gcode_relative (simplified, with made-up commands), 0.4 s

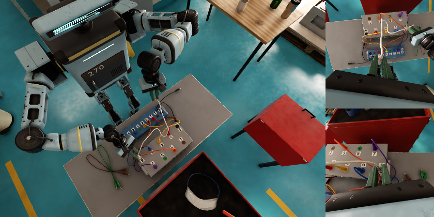R 558 -145 179, 69 18 -71, 27 -96 2, 11. L 430 84 402, 25 -9 -96, -34 -94 0, 11. Base. Camera 734 -133 1149, -29 26 -92, 63 77 2

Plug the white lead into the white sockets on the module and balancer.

T1 G91 G1 X0.3 Y-0.2 Z-3.6 A0.0 B0.0 C0.0 S0.4
T2 G91 G1 X-0.3 Y-2.1 Z-3.0 A0.0 B0.0 C0.0 S0.3
